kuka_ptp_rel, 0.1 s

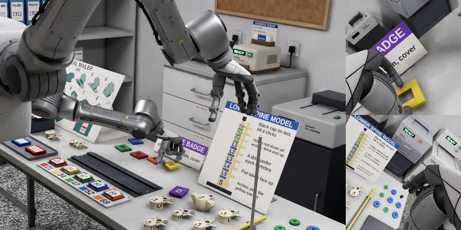R joints 5 139 -23 138 71 -19 68, 487 -427 400, 0 0 -100, 100 0 0, 104, tips 9 -10 133, 25 112 135, 7 113 135, -11 113 131. L joints 47 21 -55 64 21 -55 54, 780 119 19, 0 0 -100, -100 4 0, 24, tips 15 -21 122, 17 -76 124, 7 -47 75, -11 -44 67. Torso joints 812. Base. Camera -470 -1332 782, 62 73 -29, 77 -64 5

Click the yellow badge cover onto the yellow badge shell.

R: PTP_REL {A1 0.03, A2 0.05, A3 -0.02, A4 0.01, A5 0.04, A6 0.03, A7 -0.01}
L: PTP_REL {A1 -0.24, A2 1.37, A3 0.36, A4 3.28, A5 0.24, A6 -2.06, A7 0.34}
L: GRIP(8.7)
L: SET_thumb({thumb_x -0.9, thumb_y -1.4, thumb_z 0.0})
L: SET_index({index_x -0.2, index_y 1.8, index_z -0.5})
L: SET_middle({middle_x 0.0, middle_y 0.0, middle_z -2.0})
L: SET_ring({ring_x 0.0, ring_y -0.8, ring_z -1.3})
